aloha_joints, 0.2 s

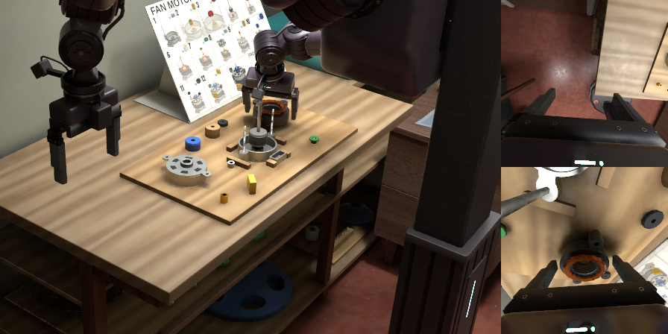R joints 10 27 -17 77 -26 -75 -72, 503 -354 43, 13 -35 -93, 93 36 0, 106. L joints -38 127 8 115 -46 12 136, 401 369 251, 0 0 -100, 0 -100 0, 110. Torso joints 851. Base. Camera -479 1218 953, 47 -72 -50, -82 -57 6
[-0.663, 2.224, 0.135, 2.012, -0.801, 0.210, 2.369, 1.00, 0.176, 0.464, -0.297, 1.343, -0.449, -1.313, -1.249, 0.96, 0.851, 0.000, 0.000, 0.000]

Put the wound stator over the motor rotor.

[-0.663, 2.225, 0.135, 2.011, -0.801, 0.211, 2.369, 1.00, 0.175, 0.463, -0.295, 1.345, -0.450, -1.317, -1.250, 0.60, 0.851, 0.000, 0.000, 0.000]
